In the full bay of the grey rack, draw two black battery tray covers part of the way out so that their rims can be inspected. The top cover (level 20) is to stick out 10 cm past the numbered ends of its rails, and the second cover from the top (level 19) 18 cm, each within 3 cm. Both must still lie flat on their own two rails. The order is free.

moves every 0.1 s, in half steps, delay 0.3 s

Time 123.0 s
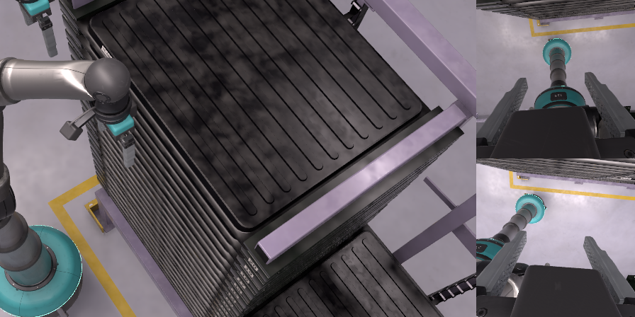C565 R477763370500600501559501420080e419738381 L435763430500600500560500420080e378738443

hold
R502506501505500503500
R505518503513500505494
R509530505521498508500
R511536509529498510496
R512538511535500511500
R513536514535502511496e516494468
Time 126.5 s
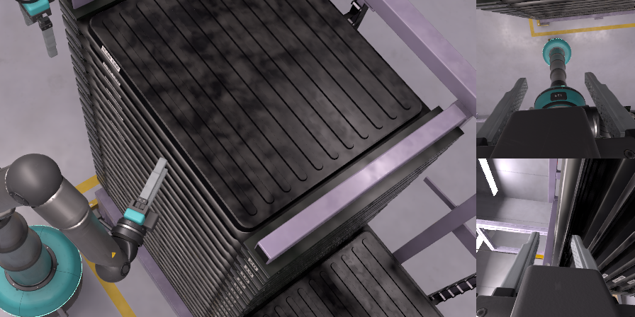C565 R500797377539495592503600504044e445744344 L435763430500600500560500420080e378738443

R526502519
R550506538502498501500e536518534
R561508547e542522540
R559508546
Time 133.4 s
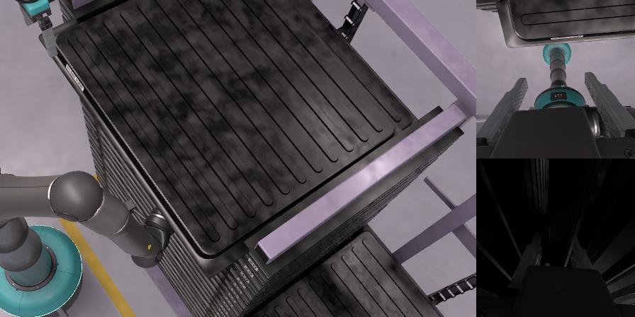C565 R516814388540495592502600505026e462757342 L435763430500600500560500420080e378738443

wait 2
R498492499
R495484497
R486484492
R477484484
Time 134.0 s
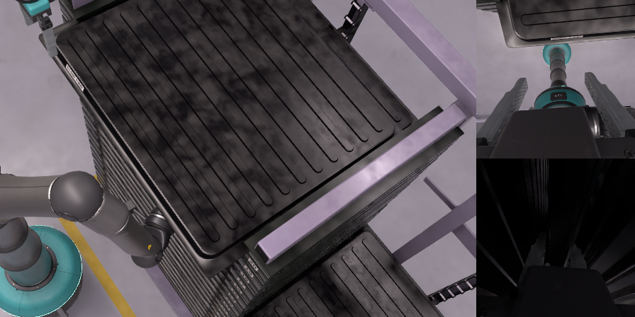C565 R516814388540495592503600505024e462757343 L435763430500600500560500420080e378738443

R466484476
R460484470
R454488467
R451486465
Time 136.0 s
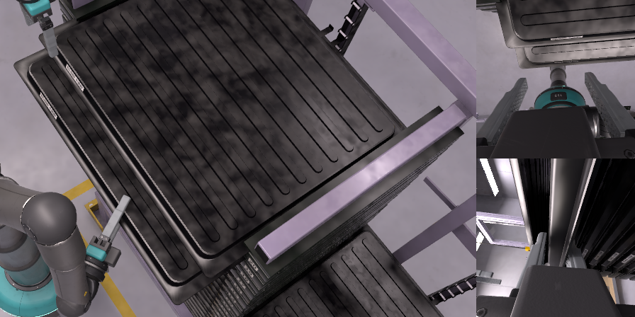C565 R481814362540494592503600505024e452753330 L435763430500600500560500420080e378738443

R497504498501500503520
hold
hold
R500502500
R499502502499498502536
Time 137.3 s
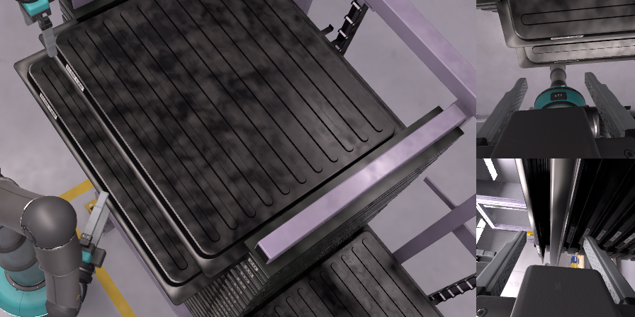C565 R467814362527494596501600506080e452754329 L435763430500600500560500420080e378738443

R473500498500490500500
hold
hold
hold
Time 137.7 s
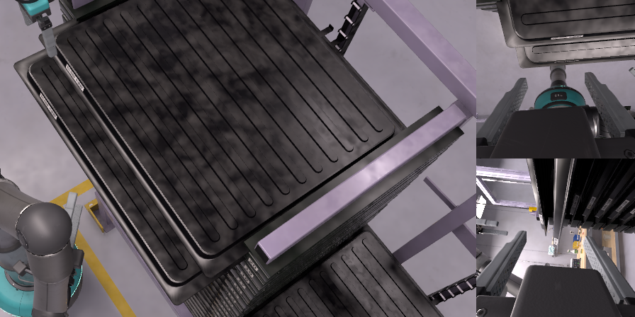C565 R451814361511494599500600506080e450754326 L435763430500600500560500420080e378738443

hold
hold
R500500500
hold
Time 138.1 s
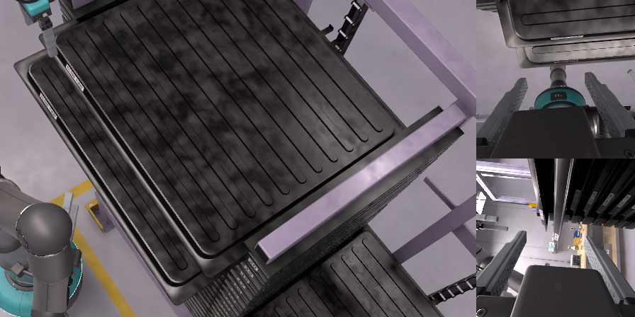C565 R451814361510494599500600506080e451754326 L435763430500600500560500420080e378738443

hold
hold
hold
hold
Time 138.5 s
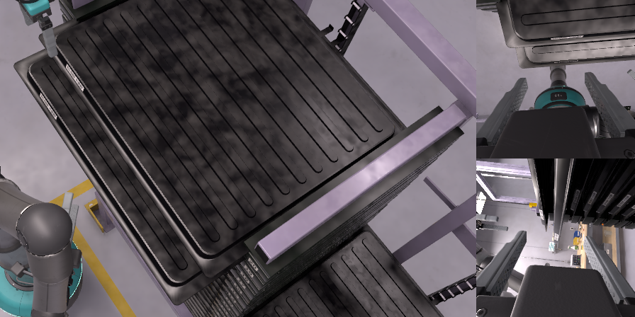C565 R451814361510494599500600506080e451754326 L435763430500600500560500420080e378738443

hold
hold
hold
hold
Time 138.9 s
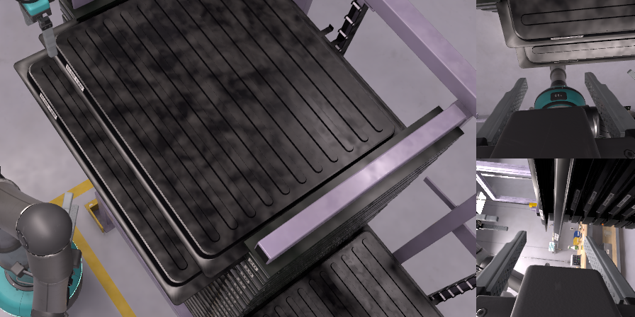C565 R451814361510494599500600506080e451754326 L435763430500600500560500420080e378738443

done
